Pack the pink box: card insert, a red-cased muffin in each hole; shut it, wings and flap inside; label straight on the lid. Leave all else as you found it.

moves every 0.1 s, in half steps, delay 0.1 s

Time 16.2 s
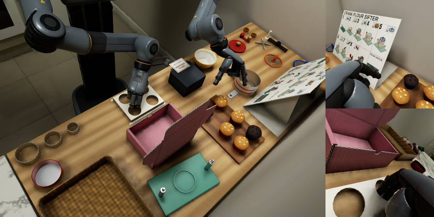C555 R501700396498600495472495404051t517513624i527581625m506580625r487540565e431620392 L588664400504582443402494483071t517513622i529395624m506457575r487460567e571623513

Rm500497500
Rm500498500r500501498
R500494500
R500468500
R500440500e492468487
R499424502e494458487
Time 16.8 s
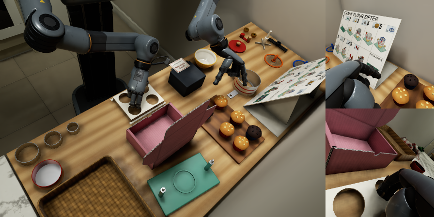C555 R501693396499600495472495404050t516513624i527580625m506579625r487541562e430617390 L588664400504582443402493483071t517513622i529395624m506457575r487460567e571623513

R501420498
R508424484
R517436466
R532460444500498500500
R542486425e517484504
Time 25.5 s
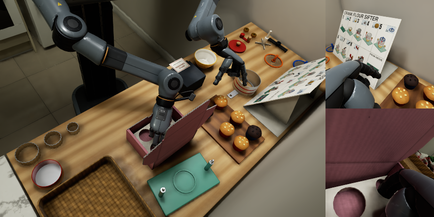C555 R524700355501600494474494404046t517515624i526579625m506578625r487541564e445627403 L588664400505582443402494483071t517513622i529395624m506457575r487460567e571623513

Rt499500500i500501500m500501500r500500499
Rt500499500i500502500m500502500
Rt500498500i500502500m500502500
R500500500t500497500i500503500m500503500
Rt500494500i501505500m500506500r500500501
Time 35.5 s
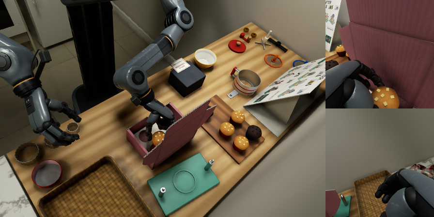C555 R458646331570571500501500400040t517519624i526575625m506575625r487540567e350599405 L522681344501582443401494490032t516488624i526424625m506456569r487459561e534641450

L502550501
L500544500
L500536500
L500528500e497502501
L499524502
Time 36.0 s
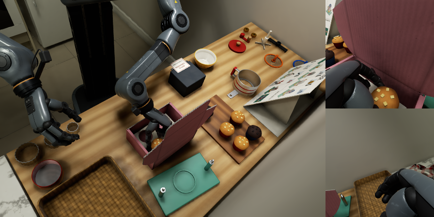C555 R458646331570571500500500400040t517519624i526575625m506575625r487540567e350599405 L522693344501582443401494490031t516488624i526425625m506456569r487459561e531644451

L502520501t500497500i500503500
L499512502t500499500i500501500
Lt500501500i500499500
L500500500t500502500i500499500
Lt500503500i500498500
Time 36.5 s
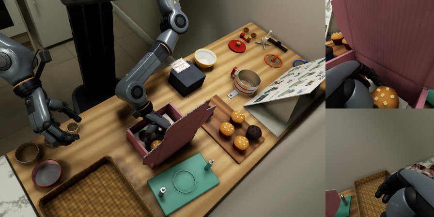C555 R458646331570571500501500400040t517519624i526575625m506575625r487540567e350599405 L522695344501582443401494490033t516489624i526423625m506456569r487459561e531645451

Lt500503500i500497500
Lt500505500i500493500m500500501r500500501
Lt501503500i501493500m500500503r500501503
Lt501500500m500500504r500501504
Li500498500m500500504
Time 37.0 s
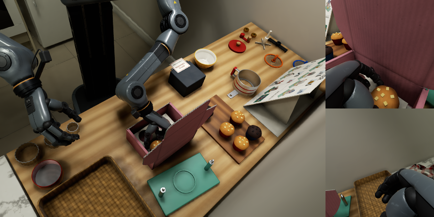C555 R458646331570571500501500400040t517519624i526575625m506575625r487540567e350599405 L522695344501582443401493490041t517493624i527415625m506457572r487460565e531645451

Lm500500503r500500502
hold
Lr500500501
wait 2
L500466500
L499430502
L501410503e525476495
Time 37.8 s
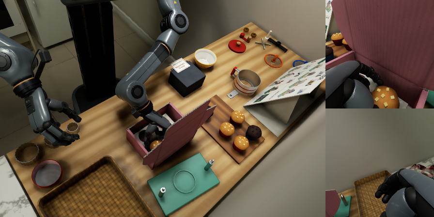C555 R458646331570571500501500400040t517519624i526575625m506575625r487540567e350599405 L522690344501582442401493490040t517492624i527415625m506457574r487460566e533644451

L508414510503500499500t500504500i500496500e528474497
L529430533507500500500t500506500i501494500e541484515
L552452560509498501500e556496539
L572478580512498500500e564504559
L582496590516496501500e565506569
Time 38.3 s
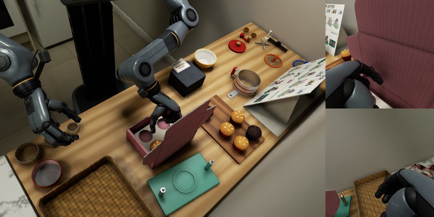C555 R458646331570571500501500400040t517519624i526575625m506575625r487540567e350599405 L532672356501585448401494488048t517498624i528410625m506457574r487460566e545640458

L592504586519496500500e562500569
L601504576522496500500e555490565
L609504560523496501500e546482554
L616506545524496499500e539474540
L622506532526496500500e531470523
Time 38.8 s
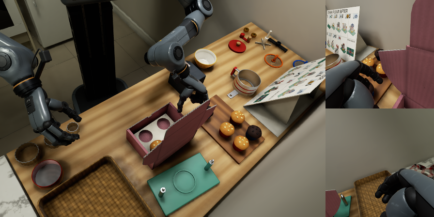C555 R458646331570571500501500400040t517519624i526575625m506575625r487540567e350599405 L556673374502593463401495484049t517498624i528409625m506457574r487460566e559637474

L624504522526494500500e523468505
L627504511526494500500e514466490
L625504506526496500500e505466477
L623506506526496500500e499468468
L608514506523496498500e493476464
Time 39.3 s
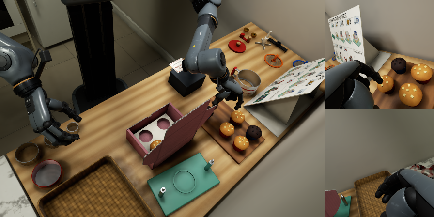C555 R458646331570571500500500400040t517519624i526575625m506575625r487540567e350599405 L590674379501599487402499479049t517498624i528409625m506457574r487460566e562628471

L572530504516496498500
L533544500
L510532499501500498500
L500512500
hold
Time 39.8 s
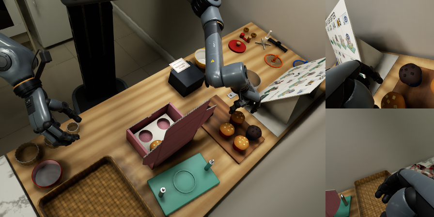C555 R458646331570571500500500400040t517519624i526575625m506575625r487540567e350599405 L604682381502600497403501477049t517498624i528409625m506457574r487460566e560628466

hold
L499518502
L499534502
L499538502
L500532500
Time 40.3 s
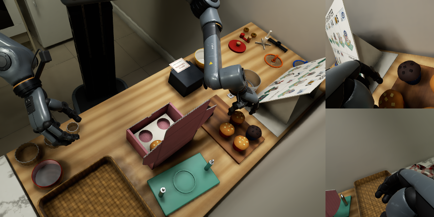C555 R458646331570571500500500400040t517519624i526575625m506575625r487540567e350599405 L603687381502600497403501477049t517498624i528409625m506457574r487460566e559630466

L498528499
L500524500
L500514500
hold
L500500500
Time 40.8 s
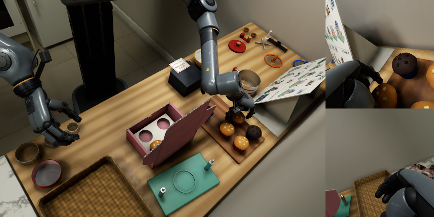C555 R458646331570571500500500400040t517519624i526575625m506575625r487540567e350599405 L603692381502600497403501477049t517498624i528409625m506457574r487460566e557632465

Lt500498500i500502500
Lt500492500i499507500
Lt500489500i499511500
Lt500489500i499511500
Lt501500500i500502500
Lt500499500i500502500m500500499r500500499
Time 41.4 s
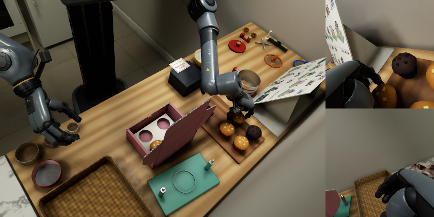C555 R458646331570571500501500400040t517519624i526575625m506575625r487540567e350599405 L603692381502600497403501477036t517490624i527419625m506457574r487460566e557632465

Lm500500497r500500497
Lt500497500i500503500
Lt500496500i500504500m500500497r500500497
Lm500500497
Lr500499498
L500494500t501496499i500504499
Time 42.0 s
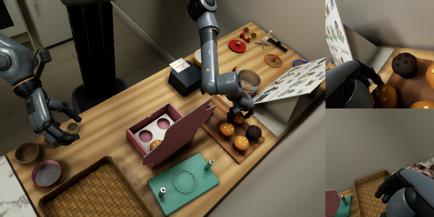C555 R458646331570571500501500400040t517519624i526575625m506575625r487540567e350599405 L603692381502600497403501477034t517488624i527420625m506456570r487459562e557632465

L500466500t501496500
L499436502t501496500e521474509
L494418501
L485416505
L459434511
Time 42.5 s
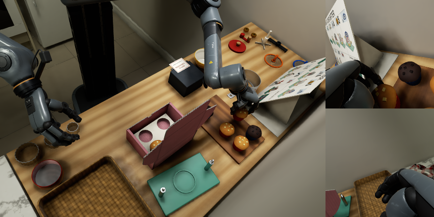C555 R458646331570571500501500400040t517519624i526575625m506575625r487540567e350599405 L603679381502600496403501477033t517488624i526421625m506456569r487459562e561627468

L430456519
L411480523502498501500
L402496522e500516512
L396506509502498501500e489518495
L397506492502496501500e476520475
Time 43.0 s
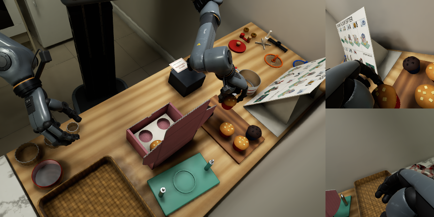C555 R458646331570571500501500400040t517519624i526575625m506575625r487540567e350599405 L579671385502600496403501476032t517487624i526421625m506456569r487459562e562630471

L400506473e465518455
L406506457502498501500e456512443
L413506443500496500500t500496500i500504500e451498432
L417506436500496500500e446486426
L422504432
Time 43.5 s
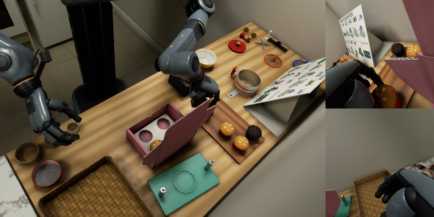C555 R458646331570571500500500400040t517519624i526575625m506575625r487540567e350599405 L554672373502600497404501473032t517487624i526422625m506456569r487459562e550631456

L425504432500498500500
L432504436500496500500
L441502444
L466500468
hold
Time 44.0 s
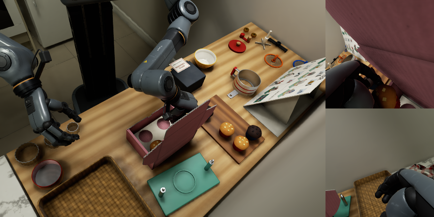C555 R458646331570571500500500400040t517519624i526575625m506575625r487540567e350599406 L538673358502600498404502471031t517487624i526422625m506456569r487459562e532627440

hold
L503500502
L500504500
L499520497
L501538498
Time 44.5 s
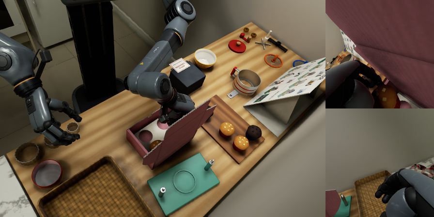C555 R458646331570571500501500400040t517519624i526575625m506575625r487540567e350599405 L538674358502600497404501471031t517487624i526422625m506456569r487459562e532628441

L503550499
L502554501
L502550501e490510501
L500546500
L498536499
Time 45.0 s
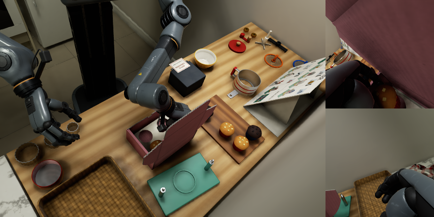C555 R458646331570571500501500400040t517519624i526575625m506575625r487540567e350599405 L539687358502600497404501471031t517487624i526422625m506456569r487459562e528631441

L500528500
L502522501
L501522503
Lt500499500i500501500
L500504500t500501500i500499500
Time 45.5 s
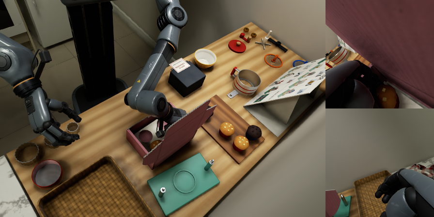C555 R458646331570571500500500400040t517519624i526575625m506575625r487540567e350599405 L539695358502600497404501471031t517486624i526422625m506456569r487459562e526633441

Lt500502500i500498500
Lt500503500i500498500
L500498500t500503500i500497500
Lt500504500i500495500m500500501r500500501
Lm500500503r500501503
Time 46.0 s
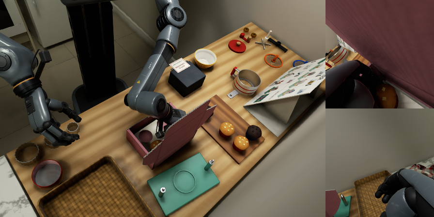C555 R458646331570571500501500400040t517519624i526575625m506575625r487540567e350599405 L539695357502600497404501471036t517490624i527418625m506456569r487459562e526633441

Lm500500504r500501504
Lm500500504
Lr500500502
hold
Lm500500501r500500501
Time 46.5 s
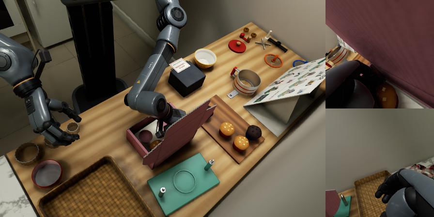C555 R458646331570571500501500400040t517519624i526575625m506575625r487540567e350599405 L539695357502600497404501471040t517492624i527416625m506457575r487460566e526633441

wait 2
L500466500
L500430500
L502412501
L504410508500502500500t500503500i500496500e537472502
L513408520500512500500t500506500i500494500e559476520
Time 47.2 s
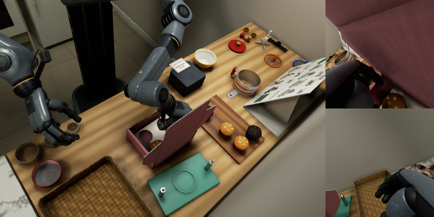C555 R458646331570571500501500400040t517519624i526575625m506575625r487540567e350599405 L539678358502600497404501472041t517493624i527415625m506457575r487460566e532629441

L526406534501524498500e577480536
L541410553503534499500e594478557
L553414566503544499500e604470575
L559428563504550498500
L561446549504554498500
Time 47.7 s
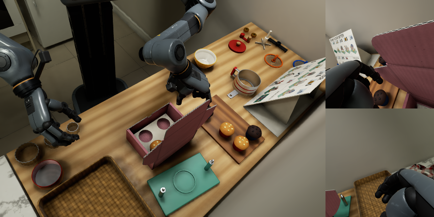C555 R458646331570571500501500400040t517519624i526575625m506575625r487540567e350599405 L550654371503600497400503505048t516498624i528410625m506457575r487460566e557622458

L558472531504556498500
L558492514504556498500
L557510501504556498500
L557522494503556499500
L555534488501556498500e522488550
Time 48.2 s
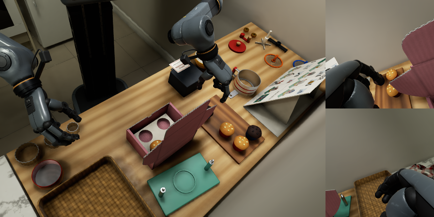C555 R458646331570571500501500400040t517519624i526575625m506575625r487540567e350599405 L566653375504600499417504555048t516498624i528410625m506457575r487460566e569617477

L555540481501554498500e515490539
L556546477501556498500
L555550474501556498500
L555552474501554498500
L554552473500554500500
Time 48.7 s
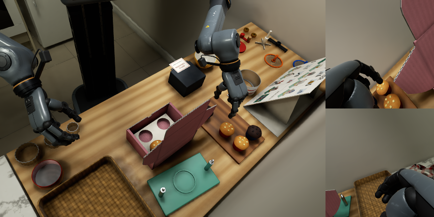C555 R458646331570571500500500400040t517519624i526575625m506575625r487540567e350599405 L581665370505600499456503590048t516498624i528410625m506457575r487460566e571617483

L552556475500554500500
L550558475501550498500
L533560483501534498500
L515556491498516499500
L504536498498506499500
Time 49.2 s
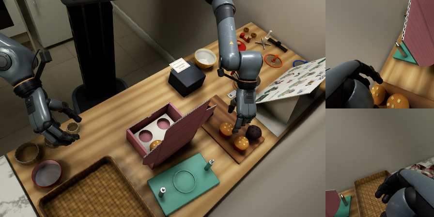C555 R458646331570571500500500400040t517519624i526575625m506575625r487540567e350599405 L591680365505600499491502600048t516498624i528410625m506457575r487460566e568620476

hold
L500500500
hold
hold
L499518502
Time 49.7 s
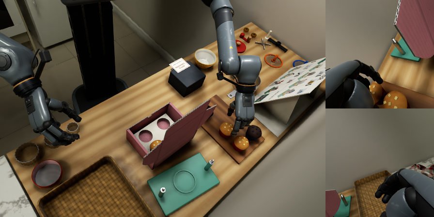C555 R458646331570571500501500400040t517519624i526575625m506575625r487540567e350599405 L591682364506600498492502600048t516498624i528410625m506457575r487460566e568621476

L499534504
L499536504
L501530503
L499528502
L500526500
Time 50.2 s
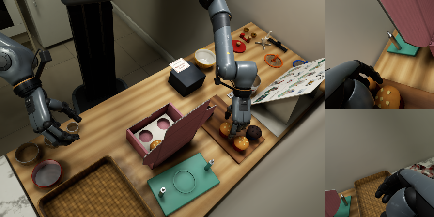C555 R458646331570571500501500400040t517519624i526575625m506575625r487540567e350599405 L591691365506600498492502600048t516498624i528410625m506457575r487460566e566624475

L502514501
hold
hold
Lt501499500i500503500
Lt500493500i499509500
Lt500489500i499512500
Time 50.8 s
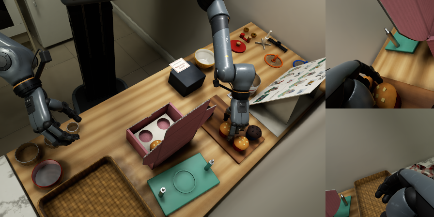C555 R458646331570571500501500400040t517519624i526575625m506575625r487540567e350599405 L591692365506600498492502600047t517497624i527412625m506457575r487460566e566625475

Lt500490500i499511500
L500500500t500491500i499505500
Lt500502500i500501500
Lt501500500i500503500m500500498r500500498
Li500504500m500500497r500500497
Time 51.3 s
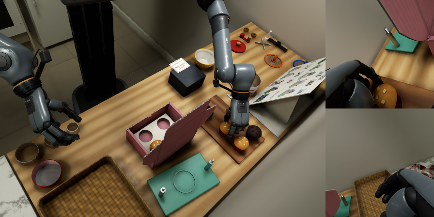C555 R458646331570571500501500400040t517519624i526575625m506575625r487540567e350599405 L591692365506600498492502600035t516490624i526421625m506457574r487460566e566625475

Lt501497500i500504500m500500497
Lt500496500i500504500m500500497r500500497
Lt500495500m500500497
L500494500i500504499r500499498e503490502
L500466500
L500432500
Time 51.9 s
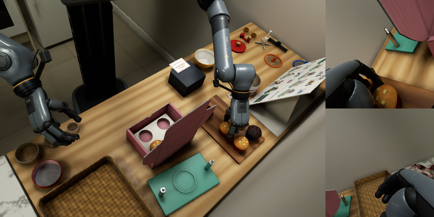C555 R458646331570571500501500400040t517519624i526575625m506575625r487540567e350599405 L591691365506600498492502600034t517490624i526423625m506457569r487459562e567623475

L496414502
L493410507500496500500
L482410517502488501500
L468412527502480501500
L456418538500472500500
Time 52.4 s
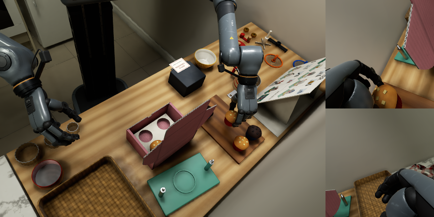C555 R458646331570571500501500400040t517519624i526575625m506575625r487540567e350599405 L587666368506600499483502599033t517489624i526423625m506457569r487459561e571614482

L446424546500468500500e516466544
L441434543502464501500e511468531
L439446534502464501500
L436466520502464501500
L437480509502464501500
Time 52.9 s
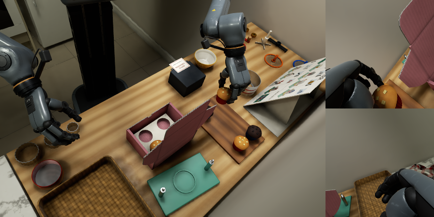C555 R458646331570571500501500400040t517519624i526575625m506575625r487540567e350599405 L572650378506600500452503588033t517489624i526423625m506457569r487459561e574608489

L436494499502462501500
L437502494502464501500
L436510489500464500500
L434516483501464498500
L435522479501464498500e466522428
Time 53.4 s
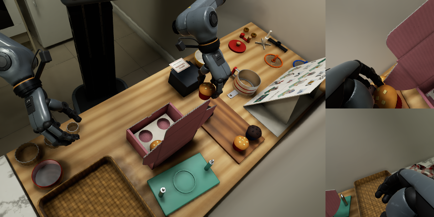C555 R458646331570571500500500400040t517519624i526575625m506575625r487540567e350599405 L556650377505600502428503569032t517489624i526423625m506457569r487459561e569614475

L434526476502464501500e460520426
L433530475500464500500e453524426
L434532473500464500500e445528428
L435534472500464500500e437524428
L435534472500464500500e432520432
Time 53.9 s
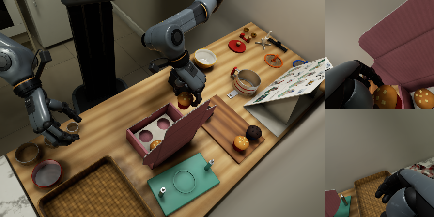C555 R458646331570571500500500400040t517519624i526575625m506575625r487540567e350599405 L537659369504600504407502537032t517489624i526423625m506457569r487459561e556620456

L433536471500464500500
L434536469500464500500
L434536469500464500500
L435536472500464500500
L437536473500464500500e410498458
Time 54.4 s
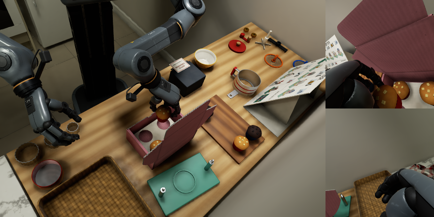C555 R458646331570571500500500400040t517519624i526575625m506575625r487540567e350599405 L521668361503600505400502507032t517488624i526423625m506457569r487459561e533625440

L441532473498468499500e415482461
L465518484498480499500e449480476
Le484492492
Lt499496499i500503500
hold
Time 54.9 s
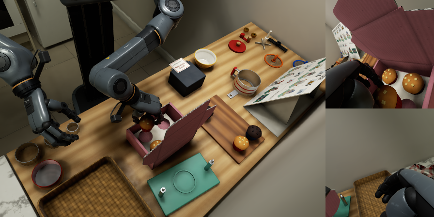C555 R458646331570571500500500400040t517519624i526575625m506575625r487540567e350599405 L511673357502600506401503488032t517488624i526424625m506457569r487459561e521622434

hold
Lt501497500i500505500
L499510497
L501530496e494498498
L502546497e492496497
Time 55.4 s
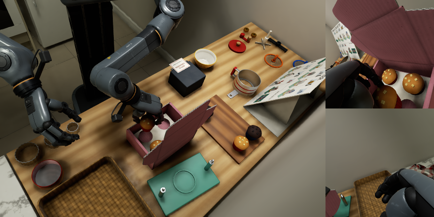C555 R458646331570571500501500400040t517519624i526575625m506575625r487540567e350599405 L511675357502600505401503488031t516488623i526424625m506457569r487459561e521622434

L502552497e489498498
L501552498e488504500
L500548500e486510500
L499540502
L499532502
